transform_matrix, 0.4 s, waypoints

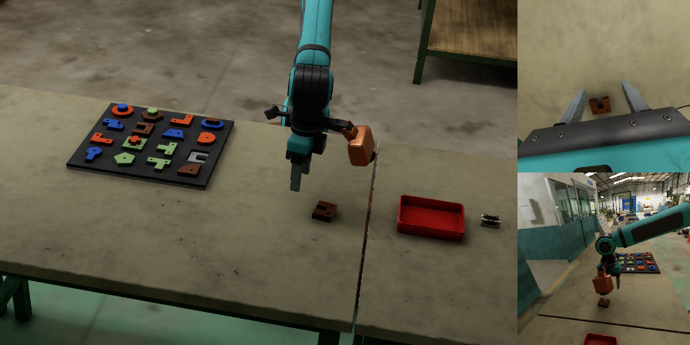R 758 -20 66, -1 -1 -100, -97 26 1, 64. Camera 2238 -70 1040, -84 -2 -55, -7 100 6
matrix: -0.261 -0.965 -0.007 0.758 -0.965 0.261 -0.006 -0.020 0.007 0.005 -1.000 0.066; gripper: 0.064

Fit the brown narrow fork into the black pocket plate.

matrix: -0.281 -0.960 0.000 0.798 -0.960 0.281 0.002 0.040 -0.002 0.001 -1.000 0.052
